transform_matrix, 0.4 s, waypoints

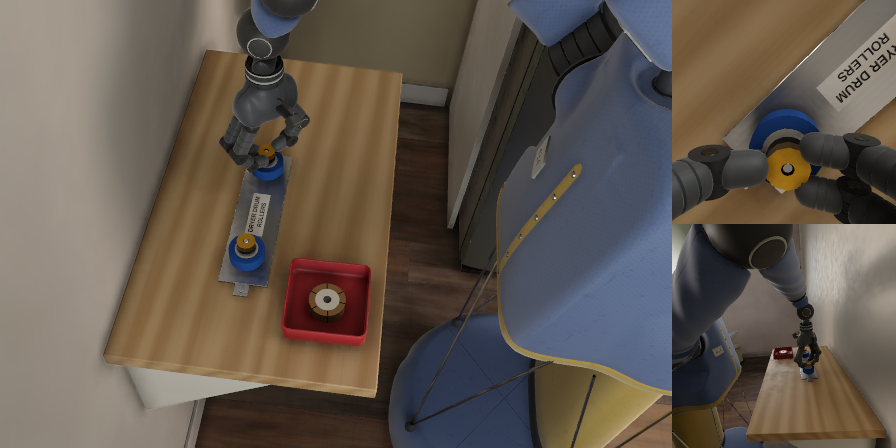R 606 -67 53, 0 0 -100, 72 69 0, 17, tips 0 -21 159, 15 19 160, -15 18 159. Base. Camera 436 722 968, 3 -59 -81, -99 -13 6
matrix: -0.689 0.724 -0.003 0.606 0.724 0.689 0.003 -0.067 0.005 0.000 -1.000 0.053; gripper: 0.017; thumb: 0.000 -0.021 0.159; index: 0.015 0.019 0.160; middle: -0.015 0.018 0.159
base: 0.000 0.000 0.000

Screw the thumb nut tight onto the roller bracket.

matrix: -0.565 0.825 -0.002 0.606 0.825 0.565 0.005 -0.066 0.005 0.001 -1.000 0.053; gripper: 0.032; thumb: 0.000 -0.029 0.158; index: 0.015 0.027 0.160; middle: -0.015 0.027 0.159
